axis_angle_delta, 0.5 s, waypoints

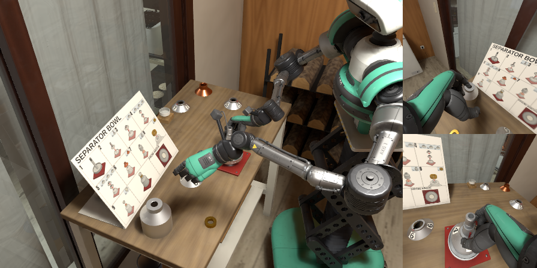R 461 -29 904, 40 27 -88, 57 -82 0, 23, tips 16 20 125, 15 72 125, 6 44 67, -10 42 59, -21 40 53. L 600 265 1035, 42 -47 -77, -75 -67 0, 34, tips 15 -13 124, 15 -80 125, 6 -43 74, -10 -40 66, -22 -39 59. Base. Camera 493 1097 1846, 5 -78 -63, -100 -6 -2

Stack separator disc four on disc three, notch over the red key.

right position: 0.0 0.0 0.0; rotation: -0.91 0.24 -0.33 0.1; gripper: 2.9; thumb: 0.0 -0.4 0.0; index: 0.0 0.4 0.0; middle: 0.0 0.0 0.0; ring: 0.0 0.0 -0.1; little: 0.0 0.0 0.0
left position: 0.0 0.0 0.0; gripper: 3.4; thumb: 0.0 0.1 0.0; index: 0.0 0.0 0.0; middle: 0.0 0.0 0.0; ring: 0.0 0.0 0.0; little: 0.0 0.1 -0.1
base: 0.0 0.0 0.0
